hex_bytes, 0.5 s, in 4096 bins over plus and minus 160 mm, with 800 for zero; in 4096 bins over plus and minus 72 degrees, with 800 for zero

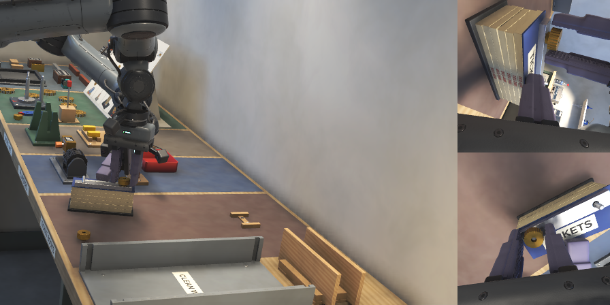R -148 496 1406, 0 100 0, -99 0 15, 31. L -197 510 1445, -24 33 -91, -8 -94 -32, 0. Base. Camera 577, 4 28 96, 99 -15 0

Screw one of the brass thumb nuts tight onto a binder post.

8067FF8017FF806160AB1800800800800800800FFF800800800
